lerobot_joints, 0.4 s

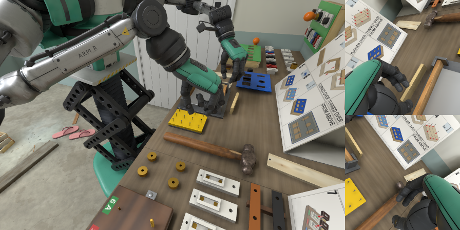R joints 42 62 -32 127 58 -75 27, 466 -192 943, 0 0 -100, 92 39 0, 24, tips 15 27 125, 24 67 126, 6 66 125, -10 40 66, -21 39 60. L joints 82 56 -83 115 62 -54 31, 502 103 901, 0 -2 -100, -82 57 -1, 22, tips 15 -28 124, 24 -65 126, 6 -65 126, -10 -40 66, -22 -39 59. Torso joints 237. Base. Camera 537 -516 1185, -32 72 -62, 92 39 -2
{"right_j1.pos": 42.1, "right_j2.pos": 62.1, "right_j3.pos": -32.1, "right_j4.pos": 127.4, "right_j5.pos": 58.1, "right_j6.pos": -74.7, "right_j7.pos": 27.1, "right_grip.pos": 25, "right_thumb_x.pos": 14.6, "right_thumb_y.pos": 27.5, "right_thumb_z.pos": 124.6, "right_index_x.pos": 23.8, "right_index_y.pos": 66.5, "right_index_z.pos": 125.6, "right_middle_x.pos": 6.1, "right_middle_y.pos": 66.1, "right_middle_z.pos": 124.9, "right_ring_x.pos": -10.0, "right_ring_y.pos": 40.0, "right_ring_z.pos": 66.0, "right_little_x.pos": -21.5, "right_little_y.pos": 39.0, "right_little_z.pos": 59.6, "left_j1.pos": 82.4, "left_j2.pos": 55.6, "left_j3.pos": -83.1, "left_j4.pos": 115.2, "left_j5.pos": 62.4, "left_j6.pos": -54.3, "left_j7.pos": 30.7, "left_grip.pos": 23, "left_thumb_x.pos": 15.1, "left_thumb_y.pos": -28.3, "left_thumb_z.pos": 124.2, "left_index_x.pos": 23.8, "left_index_y.pos": -65.3, "left_index_z.pos": 125.8, "left_middle_x.pos": 5.9, "left_middle_y.pos": -65.1, "left_middle_z.pos": 125.5, "left_ring_x.pos": -10.0, "left_ring_y.pos": -39.8, "left_ring_z.pos": 66.4, "left_little_x.pos": -21.5, "left_little_y.pos": -39.1, "left_little_z.pos": 59.5, "t1.pos": 236.7, "forward.pos": 0.0, "left.pos": 0.0, "turn_left.pos": 0.0}

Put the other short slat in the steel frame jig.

{"right_j1.pos": 42.1, "right_j2.pos": 62.1, "right_j3.pos": -32.1, "right_j4.pos": 127.4, "right_j5.pos": 58.1, "right_j6.pos": -74.6, "right_j7.pos": 27.1, "right_grip.pos": 25, "right_thumb_x.pos": 14.7, "right_thumb_y.pos": 27.6, "right_thumb_z.pos": 124.7, "right_index_x.pos": 23.6, "right_index_y.pos": 66.3, "right_index_z.pos": 125.8, "right_middle_x.pos": 6.0, "right_middle_y.pos": 66.1, "right_middle_z.pos": 124.9, "right_ring_x.pos": -10.0, "right_ring_y.pos": 40.0, "right_ring_z.pos": 66.1, "right_little_x.pos": -20.9, "right_little_y.pos": 39.1, "right_little_z.pos": 59.1, "left_j1.pos": 82.1, "left_j2.pos": 46.8, "left_j3.pos": -82.7, "left_j4.pos": 111.9, "left_j5.pos": 49.2, "left_j6.pos": -65.6, "left_j7.pos": 54.3, "left_grip.pos": 23, "left_thumb_x.pos": 14.9, "left_thumb_y.pos": -27.5, "left_thumb_z.pos": 124.3, "left_index_x.pos": 23.8, "left_index_y.pos": -65.7, "left_index_z.pos": 125.8, "left_middle_x.pos": 6.0, "left_middle_y.pos": -65.0, "left_middle_z.pos": 125.6, "left_ring_x.pos": -10.1, "left_ring_y.pos": -40.0, "left_ring_z.pos": 65.9, "left_little_x.pos": -21.2, "left_little_y.pos": -38.5, "left_little_z.pos": 58.7, "t1.pos": 236.8, "forward.pos": -0.1, "left.pos": 0.1, "turn_left.pos": 0.0}
